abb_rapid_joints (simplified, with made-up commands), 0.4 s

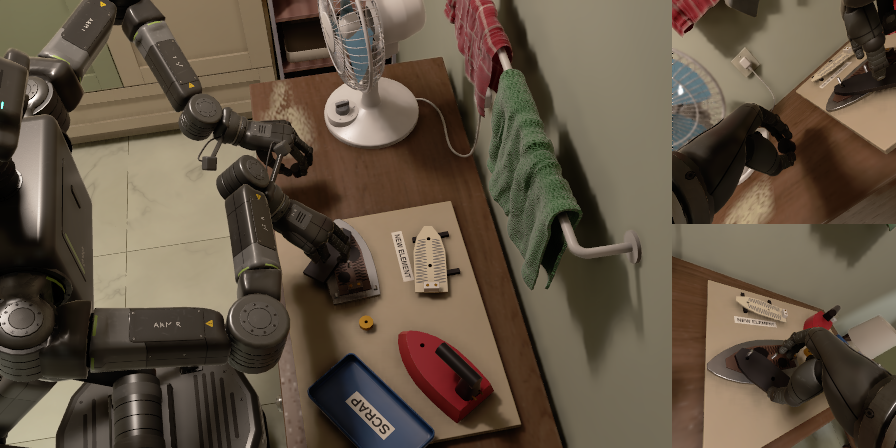R joints 77 7 -90 97 34 -112 121, 478 11 73, 16 -1 -99, 79 -60 13, 57, tips 15 11 125, 24 83 126, 6 83 126, -10 40 66, -22 39 60. L joints 95 66 -122 130 2 -50 95, 455 214 73, 36 -8 -93, -90 21 -37, 20, tips 15 -29 124, 23 -62 126, 6 -65 126, -10 -41 64, -21 -39 58. Torso joints 285. Camera 422 -836 1343, 6 58 -82, 98 -19 -6
T_ROB_R: MoveAbsJ [76.8,6.5,-89.9,97.1,34.0,-112.3,120.7], v10, fine, tool0;
T_ROB_R: g_MoveTo 57.2;
T_ROB_R: Set_thumb [15.1,10.7,124.7];
T_ROB_R: Set_index [24.2,82.7,125.8];
T_ROB_R: Set_middle [6.2,83.3,125.6];
T_ROB_R: Set_ring [-9.6,40.2,65.9];
T_ROB_R: Set_little [-21.6,38.5,59.8];
T_ROB_L: MoveAbsJ [95.2,65.8,-122.3,130.5,2.2,-49.6,94.8], v10, fine, tool0;
T_ROB_L: g_MoveTo 20.1;
T_ROB_L: Set_thumb [14.9,-28.6,124.2];
T_ROB_L: Set_index [23.3,-62.4,125.7];
T_ROB_L: Set_middle [6.0,-65.0,125.6];
T_ROB_L: Set_ring [-9.7,-40.8,64.0];
T_ROB_L: Set_little [-21.4,-38.9,57.8];
Set_torso [285.4];

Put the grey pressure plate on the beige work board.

T_ROB_R: MoveAbsJ [78.1,1.8,-92.9,91.1,37.1,-114.2,129.8], v60, fine, tool0;
T_ROB_R: g_MoveTo 57.5;
T_ROB_R: Set_thumb [15.2,10.6,124.7];
T_ROB_R: Set_index [24.2,82.9,125.8];
T_ROB_R: Set_middle [6.1,83.4,125.6];
T_ROB_R: Set_ring [-9.6,40.2,66.0];
T_ROB_R: Set_little [-21.4,38.5,59.9];
T_ROB_L: MoveAbsJ [95.2,65.6,-122.3,130.5,2.2,-49.8,94.8], v10, fine, tool0;
T_ROB_L: g_MoveTo 16.6;
T_ROB_L: Set_thumb [15.0,-31.4,123.6];
T_ROB_L: Set_index [23.0,-61.3,125.4];
T_ROB_L: Set_middle [6.0,-62.9,124.8];
T_ROB_L: Set_ring [-9.8,-40.9,64.1];
T_ROB_L: Set_little [-21.1,-38.9,57.9];
